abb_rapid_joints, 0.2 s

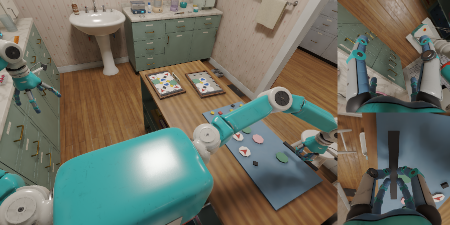R joints 101 101 116 62 58 74 -5, -105 -794 79, -1 1 -100, 63 78 0, 20, tips 0 -16 123, 18 0 124, 0 18 124, -18 0 124. L joints 119 66 -92 83 -61 97 -49, 498 282 274, 0 0 -100, 0 -100 0, 126, tips 0 73 123, 73 0 123, 0 -73 123, -73 0 123. Torso joints 340. Base. Camera -170 9 768, 60 -31 -74, -40 -91 6
T_ROB_R: MoveAbsJ [100.5,100.5,116.0,61.9,58.5,73.9,-5.4], vmax, fine, tool0;
T_ROB_R: g_MoveTo 20.4;
T_ROB_R: Set_thumb [0.0,-16.2,123.0];
T_ROB_R: Set_index [17.7,0.0,123.7];
T_ROB_R: Set_middle [0.0,17.6,123.9];
T_ROB_R: Set_ring [-18.4,0.0,123.7];
T_ROB_L: MoveAbsJ [119.1,66.0,-92.5,83.1,-61.4,97.4,-49.5], vmax, fine, tool0;
T_ROB_L: g_MoveTo 126.1;
T_ROB_L: Set_thumb [0.0,72.7,123.1];
T_ROB_L: Set_index [72.8,0.0,123.1];
T_ROB_L: Set_middle [0.0,-72.8,123.1];
T_ROB_L: Set_ring [-72.8,0.0,123.1];
Set_torso [339.8];
Set_base [0.0,0.0,0.0];

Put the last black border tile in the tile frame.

T_ROB_R: MoveAbsJ [100.6,100.2,115.9,62.1,58.5,73.9,-5.4], vmax, fine, tool0;
T_ROB_R: g_MoveTo 5.8;
T_ROB_R: Set_thumb [0.0,-2.2,115.5];
T_ROB_R: Set_index [-4.2,0.0,111.9];
T_ROB_R: Set_middle [0.0,-3.4,112.1];
T_ROB_R: Set_ring [2.6,0.0,112.1];
T_ROB_L: MoveAbsJ [118.9,65.7,-92.5,82.6,-61.5,97.4,-49.7], vmax, fine, tool0;
Set_base [6.6,0.0,0.0];
